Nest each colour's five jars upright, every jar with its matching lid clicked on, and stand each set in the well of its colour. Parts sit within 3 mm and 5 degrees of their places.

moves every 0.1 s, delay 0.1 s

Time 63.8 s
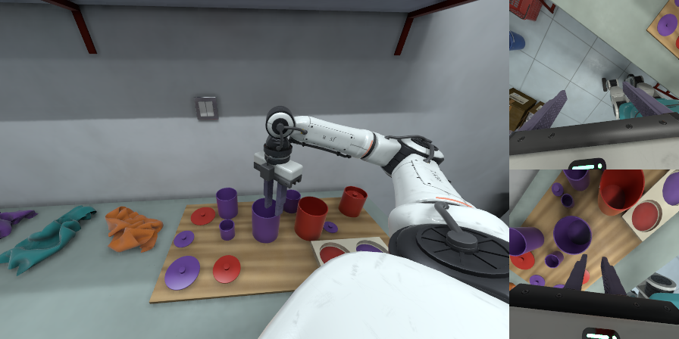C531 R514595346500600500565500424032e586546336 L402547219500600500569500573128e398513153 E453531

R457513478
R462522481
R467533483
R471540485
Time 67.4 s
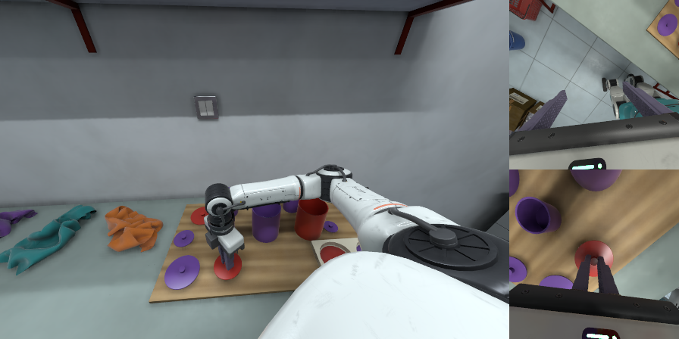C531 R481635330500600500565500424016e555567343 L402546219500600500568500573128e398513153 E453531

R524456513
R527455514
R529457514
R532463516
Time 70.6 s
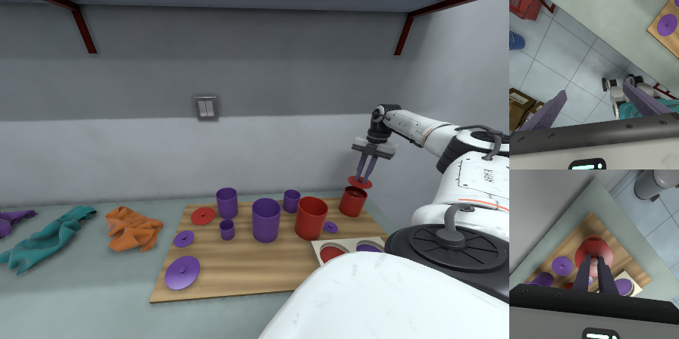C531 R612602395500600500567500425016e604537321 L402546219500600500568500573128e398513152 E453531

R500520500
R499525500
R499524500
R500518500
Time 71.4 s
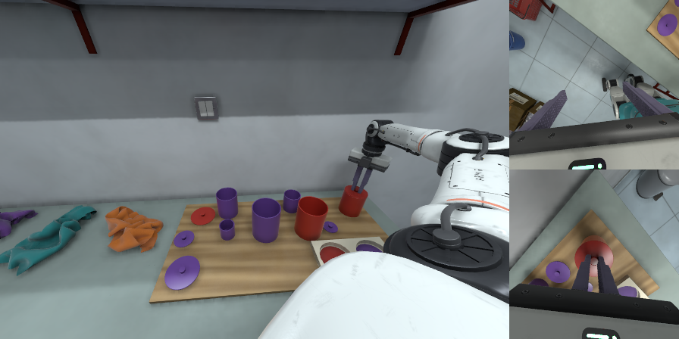C531 R612615395500600500567500425016e604538321 L402547219500600500568500573128e398513153 E453531

R500515500
R500515500
R500512500
R500505500
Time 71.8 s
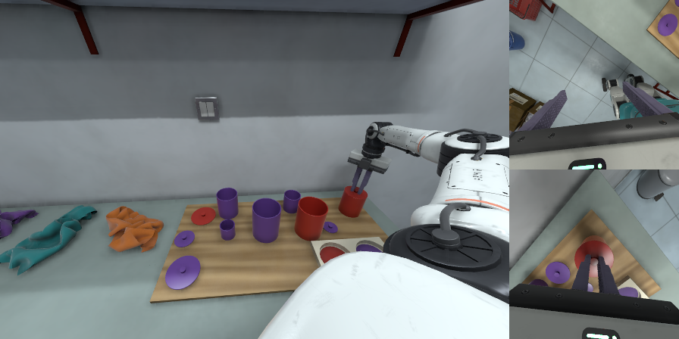C531 R612616396500600501566501425017e604538322 L402547219500600500568500573128e399513153 E453531

R500497500
R500485500
R500473500
R500468499
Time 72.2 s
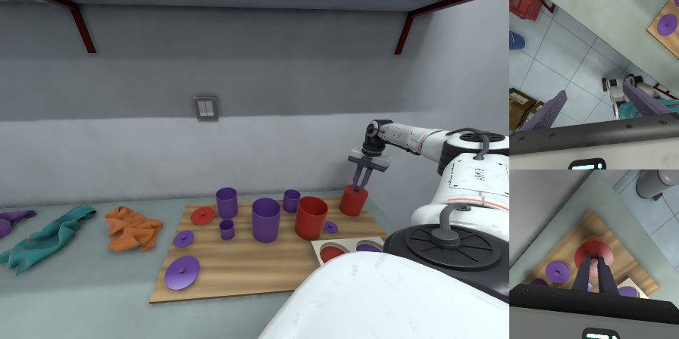C531 R612613395500600500567500426016e604538321 L402546219500600500568500573128e398513152 E453531

R500470500
R500482500
hold
R500499500
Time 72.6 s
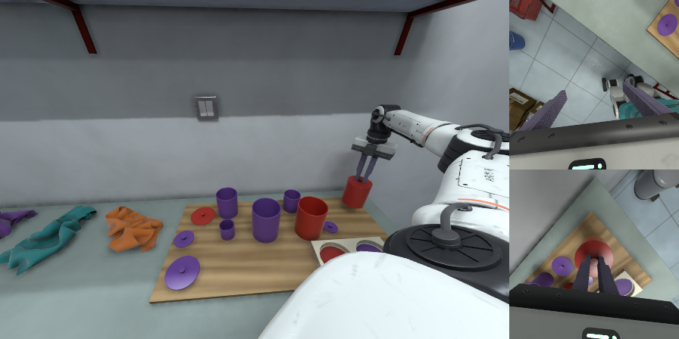C531 R612602395500600500567500425016e604537320 L402546219500600500568500573128e398513153 E453531

hold
hold
R496497498e502503499
R492494496
R485488493
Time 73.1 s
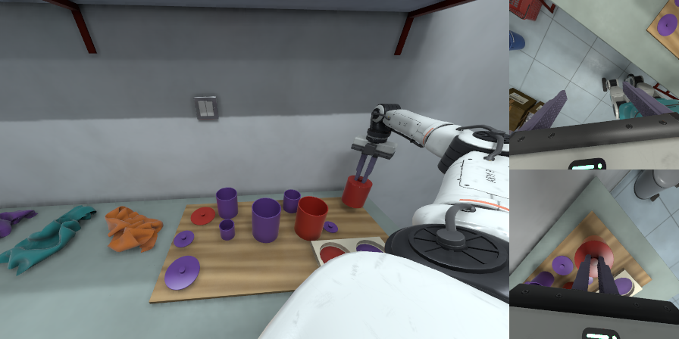C531 R611601395500600500567500425016e605537320 L402546219500600500568500573128e398513152 E453531

R479482489
R473478486
R470476485
R469476485
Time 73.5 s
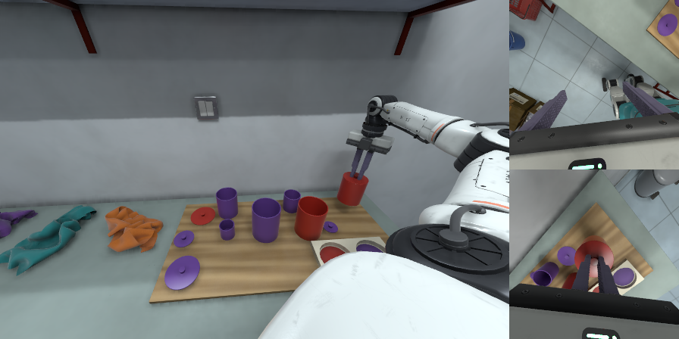C531 R601593390501600500567500425016e608535316 L402546219500600500568500573128e398513153 E453531

R470476485
R470478485
R470480484
R467484483500499501500
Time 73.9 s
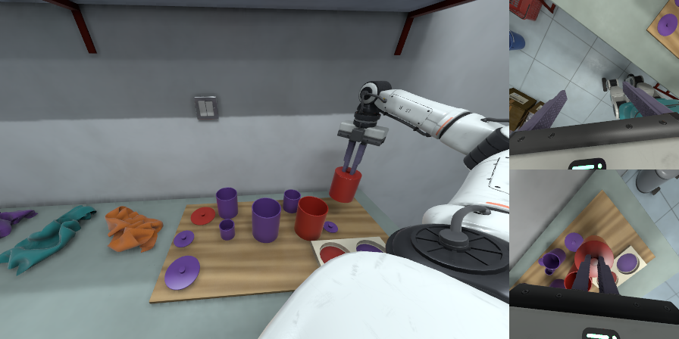C531 R588583383500600500567500425016e609533314 L402546219500600500568500573128e398513153 E453531

R464489482
R460494480e498493501
R457497479e497491502
R459499480e496497505
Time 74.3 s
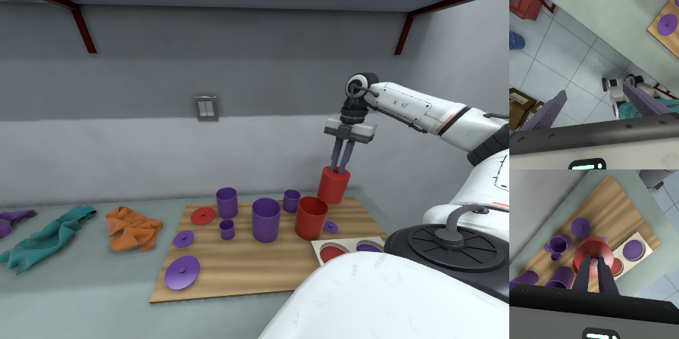C531 R569579374501600501567500426016e609531313 L402546219500600500568500573128e398513153 E453531

R464499482
R474499487
R484499492
R492500496
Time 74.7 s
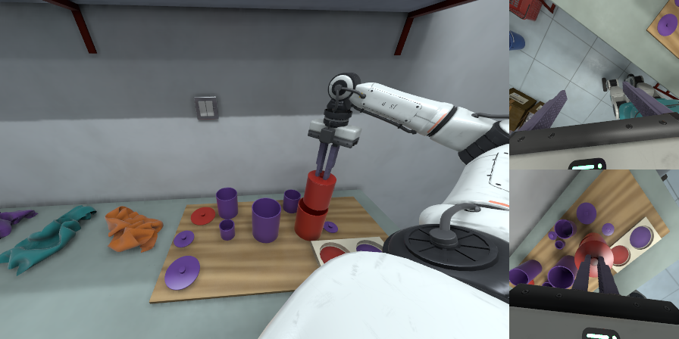C531 R558579369500600501567500426016e608531315 L402547219500600500568500573128e398513152 E453531

hold
hold
hold
R500501501
R500505501
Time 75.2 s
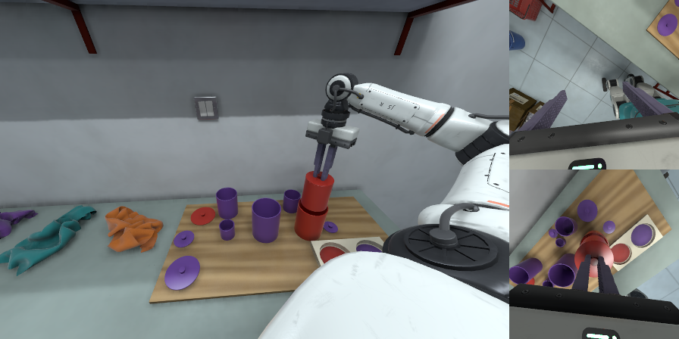C531 R556579368500600500567500426016e607532316 L402546219500600500568500573128e398513152 E453531

R501511500
R501515500
R500517499
R499518499
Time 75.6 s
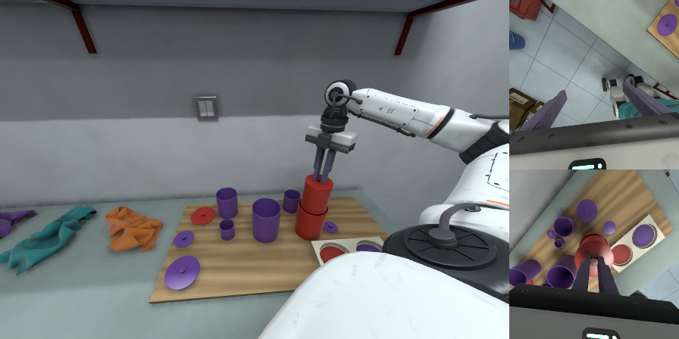C531 R557584368500600500567500426016e608531315 L402546219500600500568500573128e398513152 E453531

R500518500
R500517500
R500517500
R500518500
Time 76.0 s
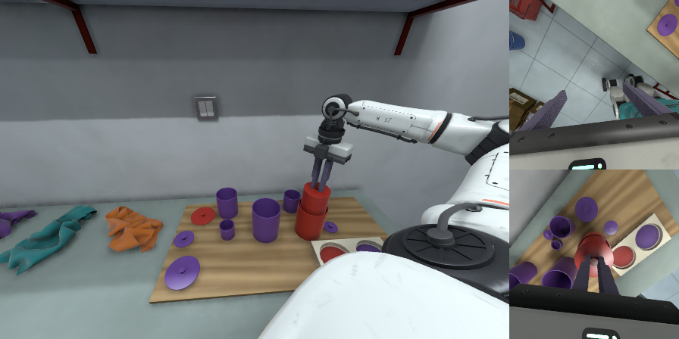C531 R556592368500600500567500426016e608530314 L402546219500600500568500573128e398513152 E453531

R500518500
R500517500
R500517500
R500518499
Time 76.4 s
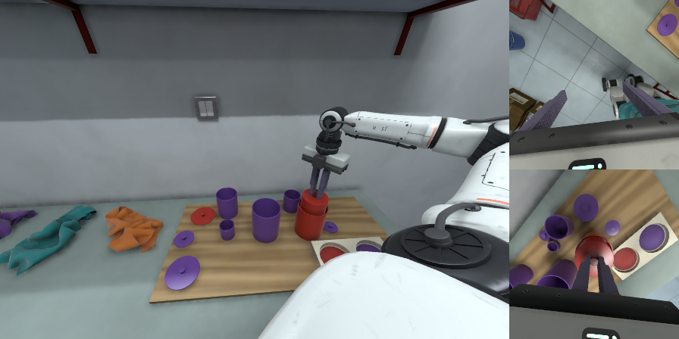C531 R556600368500600500567500426016e608530314 L402546219500600500568500573128e398513152 E453531

R500518499
R500517500
R500517500
R500517500
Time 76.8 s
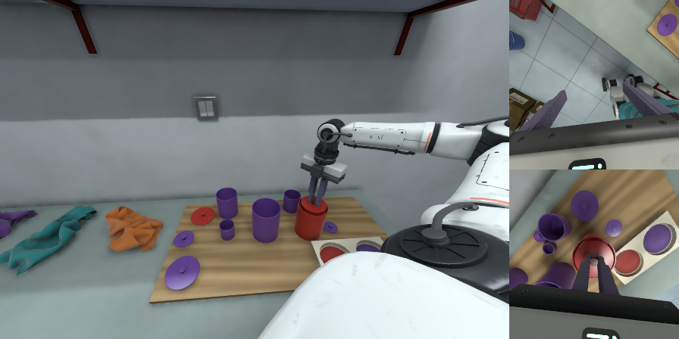C531 R556609368500600500567500426016e608530315 L402546219500600500568500573128e398513152 E453531

R500513500
R500508500
hold
hold
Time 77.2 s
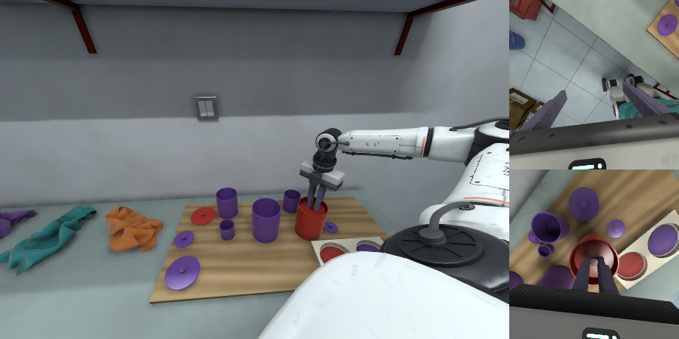C531 R556615368500600500567500426016e607531315 L402546219500600500568500573128e398513152 E453531

hold
R500501500500499500516
hold
hold
hold
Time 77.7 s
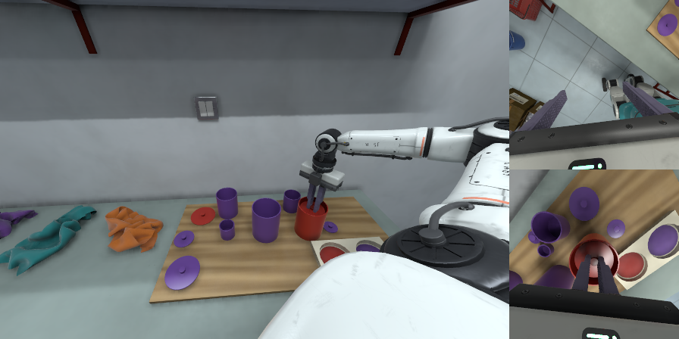C531 R556615369500600501568501427024e607531316 L402547219500600500568500573128e398513153 E453531

hold
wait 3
R500495500
R500489500
R500477500
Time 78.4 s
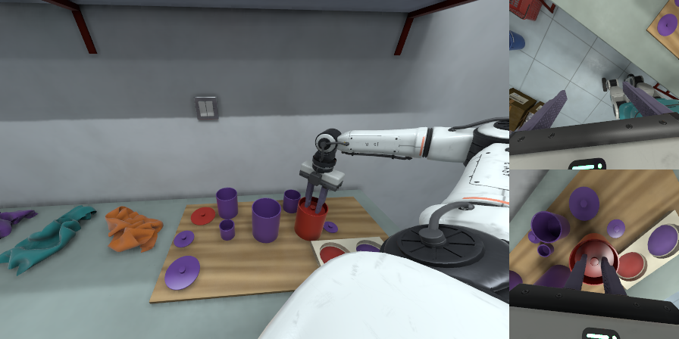C531 R556614368500600500568500427032e607530315 L402547219500600500568500573128e398513152 E453531

R498467500
R491464502e498508505
R483467504e492514514
R471476507
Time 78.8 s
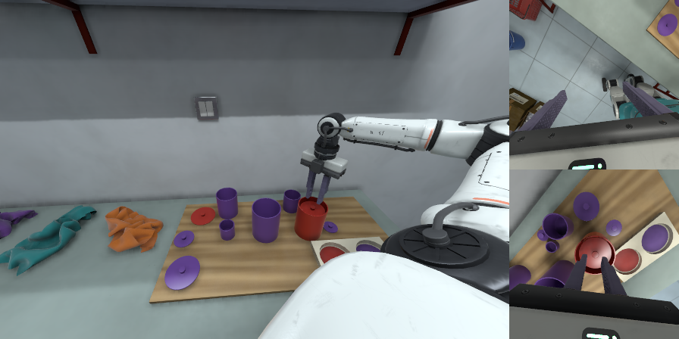C531 R555601369500600501568501427032e608531315 L402547219500600500568500573128e398513153 E453531

R461485509
R453491510
R450494511
R449495512
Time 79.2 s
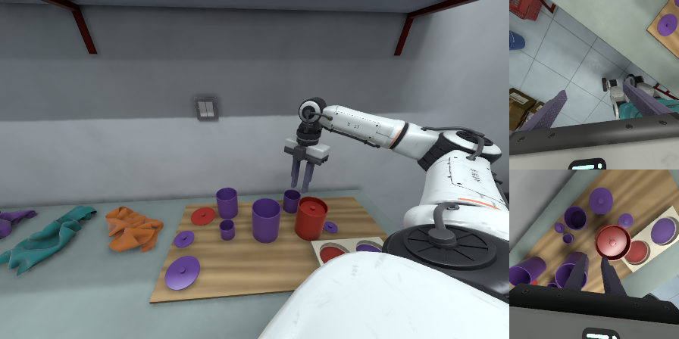C531 R539593372500600500568500427032e598541328 L402547219500600500568500573128e398513152 E453531

R449496511500499500500
R449497511
R450499511e453505519
R450503511e457493515
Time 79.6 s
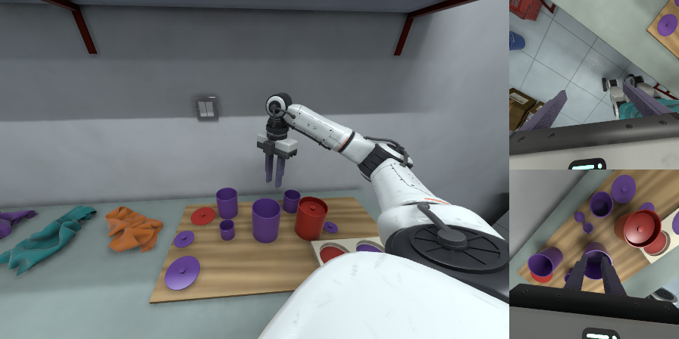C531 R517591377500600499569500427032e576552341 L402547219500600500568500573128e398513152 E453531

R450505511e458489512
R450508511501499500500e457489509
R450510512
R450512512
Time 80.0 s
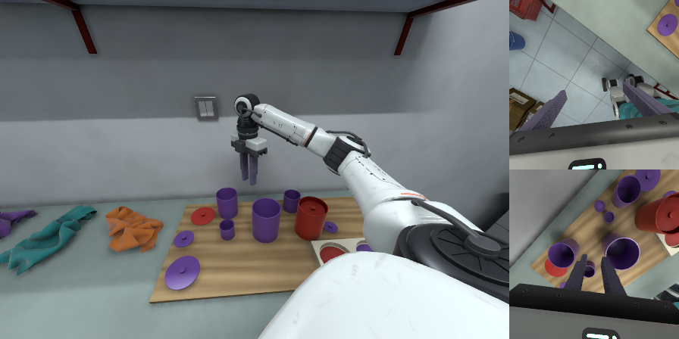C531 R495593382501600499569499428032e556548347 L402546219500600500568500573128e398513153 E453531

R451514511
R455519511501499501500
R462524509
R473528507
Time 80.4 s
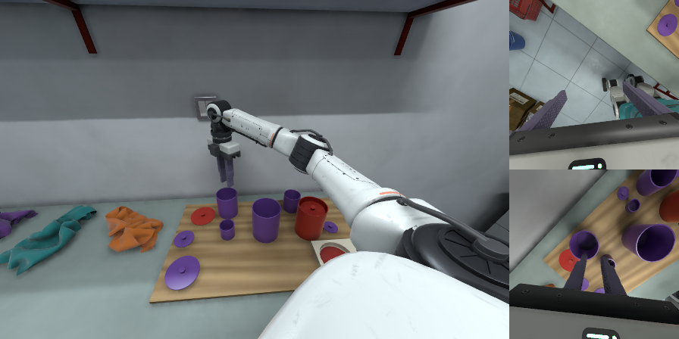C531 R474599387501600499569499428032e534548346 L402546219500600500568500573128e398513153 E453531

R483529505
R492525504
R498518502
R500509501
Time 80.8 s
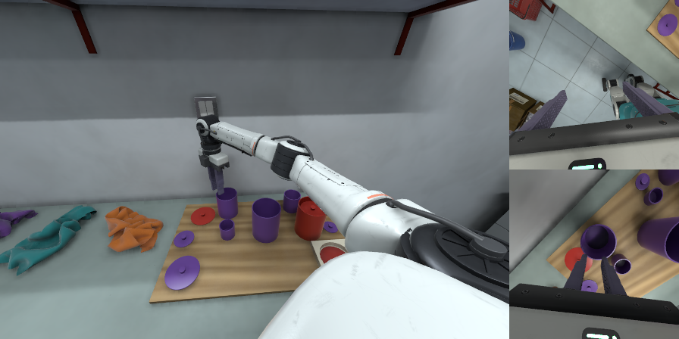C531 R465610389501600500570499428032e524551344 L402546219500600500568500573128e398513152 E453531

hold
hold
B498500500
B490500500
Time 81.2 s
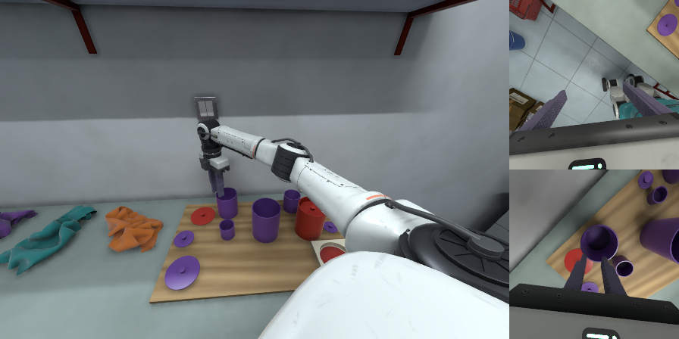C531 R465612389500600500570500428032e525552344 L402546219500600500568500573128e398513153 E453531

B478500500
B469500500
R501498498 B470500500
B483500500
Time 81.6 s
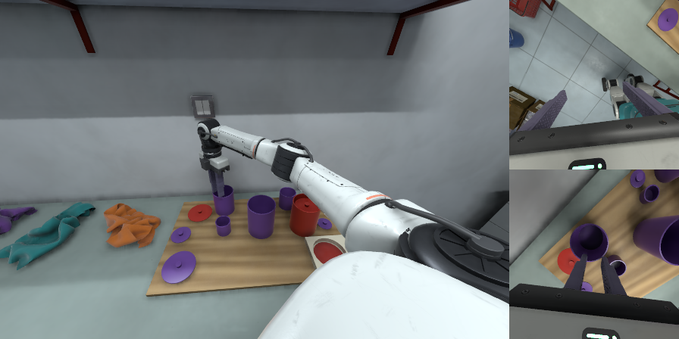C531 R465613389500600500570500428032e525552344 L402547219500600500568500573128e398513152 E453531

B496500505
B502500516
B502500529
R499498498 L501499497 B501500541
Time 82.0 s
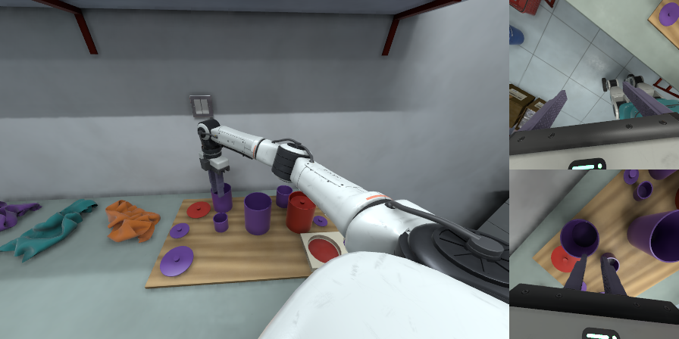C531 R465613389500600500570500428032e525552344 L402547219500600500568500573128e399513152 E453531

B500500552
B500500561
R499500500 B500500568
L500500499 B500500573
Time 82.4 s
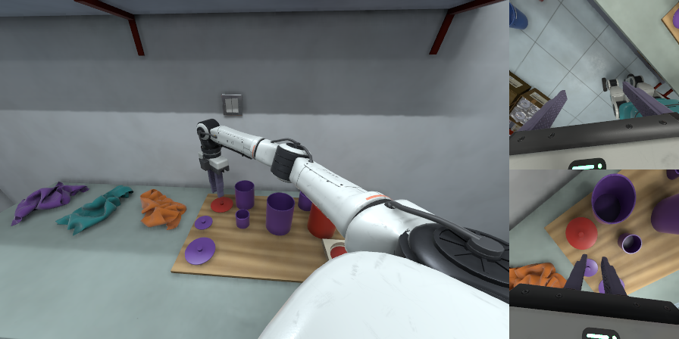C531 R465613389500600500570500428032e524552344 L402546219500600500568500573128e398513152 E453531

B499500575
R500500500 B499500575
B500500572
B500500566
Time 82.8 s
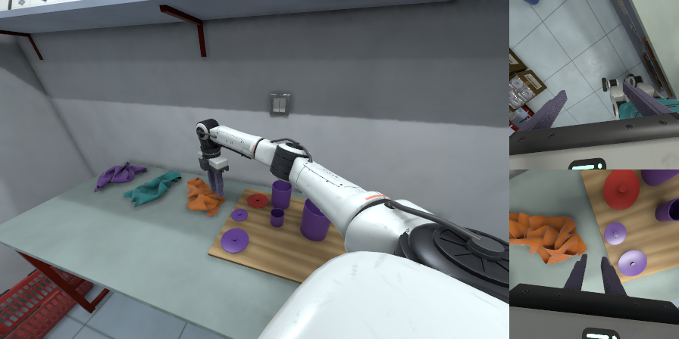C531 R465613389500600500570500428032e524552344 L402546219500600500568500573128e398513152 E453531

B500500559
B500500550
R501500500 B500500539
R501500501 B500500526
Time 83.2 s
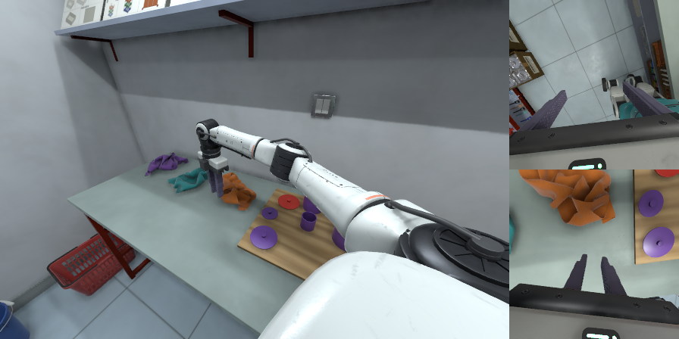C531 R465613389500600500570500428032e524552344 L402546219500600500568500573128e398513152 E453531

R502500501 L500500501 B500500513
R502500501 L500500502 B505500504
B517500500
B532500499
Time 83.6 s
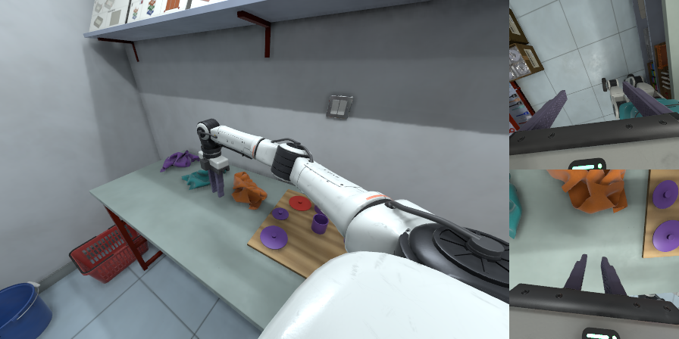C531 R465612390500600500570500428032e523552346 L402546219500600500569500573128e397513154 E453531

B545500500
B553500500
B554500500
B549500500
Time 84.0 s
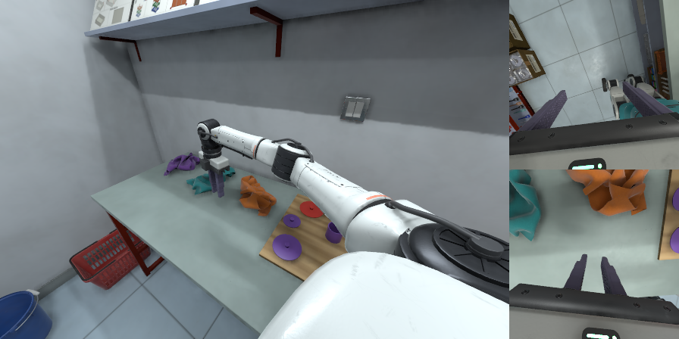C531 R465613389500600500570500428032e523552346 L402546219500600500568500573128e396513154 E453531

L501500499 B539500500
B525500500
B509500499
B500500493
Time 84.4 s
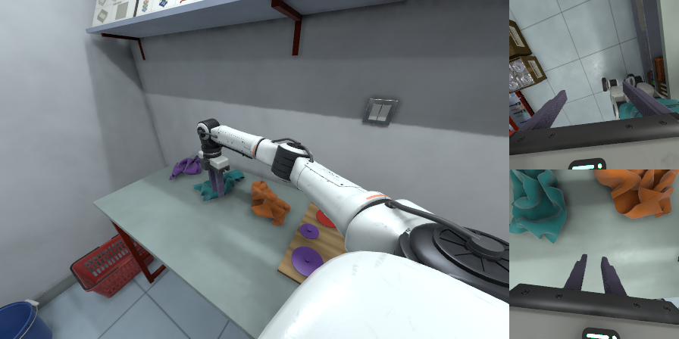C531 R466613389500600500570500428032e525552343 L402547219500600500568500573128e399513152 E453531

B498500481
B499500468
R501502502 L499500503 B500500457
R502501501 B500500447
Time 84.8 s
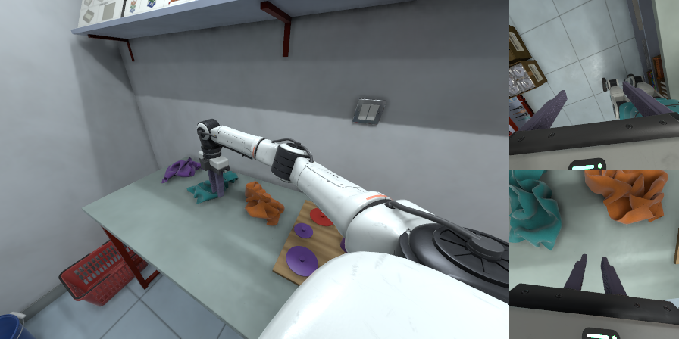C531 R465612389500600500570500428032e525552344 L402547219500600500568500573128e398513153 E453531

B501500438
R501500500 B501500431
L500501501 B500500427
B500500424
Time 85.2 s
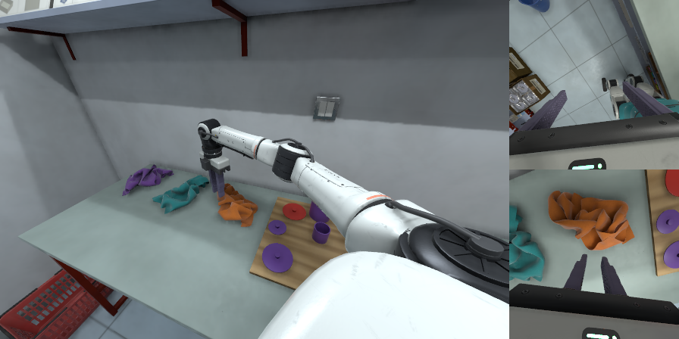C531 R466613390500600500570500428032e526552344 L402546219500600500568500573128e398513153 E453531

B500500424
B500500427
B500500431
B500500437
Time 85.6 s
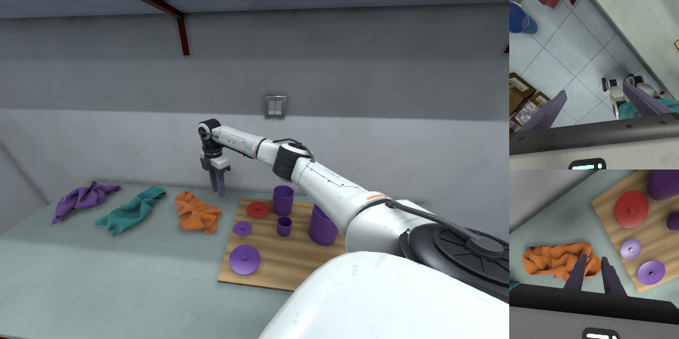C531 R466613390500600500570500428032e526552344 L402547220500600500568500573128e398513153 E453531

B500500446
B500500456
B500500467
R499500499 L500500499 B500500480
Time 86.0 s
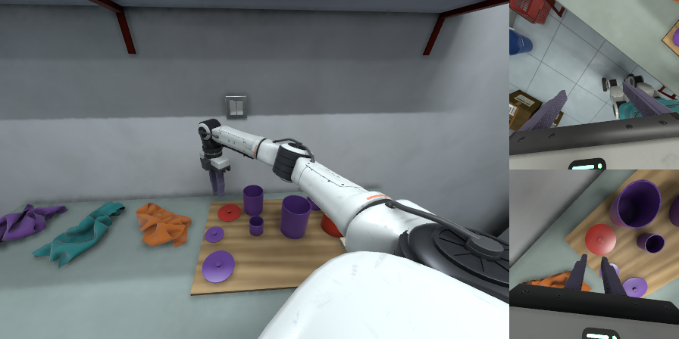C531 R466613389500600500570500428032e527552344 L402547220500600500568500573128e398513154 E453531

B500500492
R498500499 L499500498
hold
L500500500
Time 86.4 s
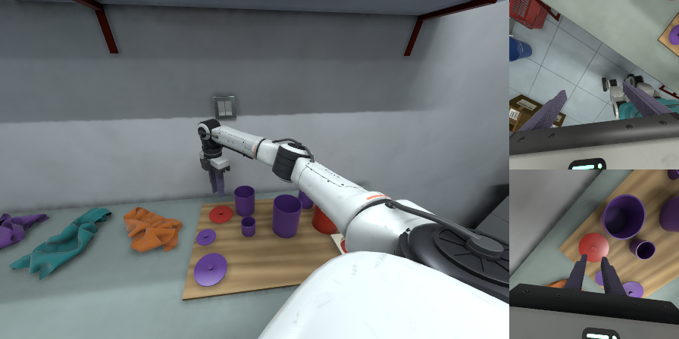C531 R465613389500600500570500428032e525552344 L402547219500600500568500573128e398513153 E453531

hold
hold
hold
R500504500
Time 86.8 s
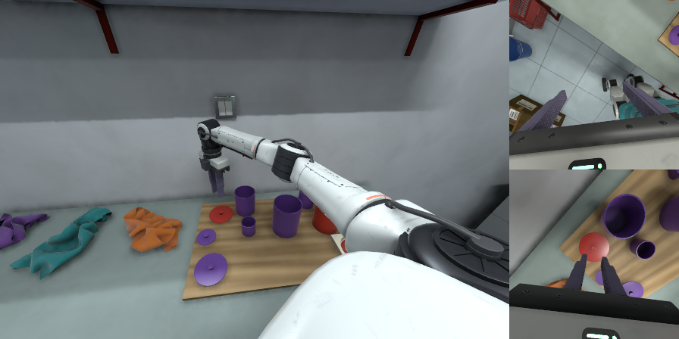C531 R465613389500600500570500428032e525552344 L402547219500600500568500573128e398513152 E453531

R500510500
R500521500
R500529500
R500534500
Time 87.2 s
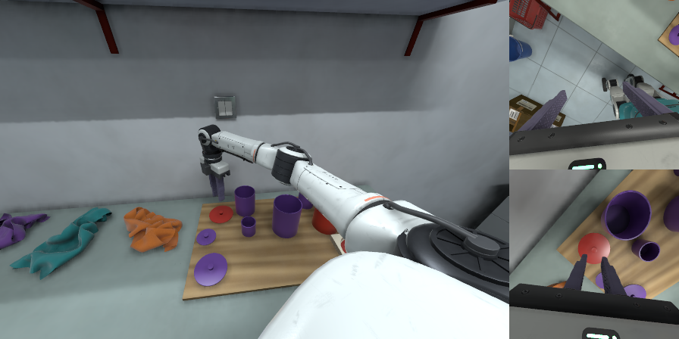C531 R465619389500600500570500428032e525554344 L402547219500600500568500573128e398513153 E453531

R500533500
R501526500
R501516501
R500507501
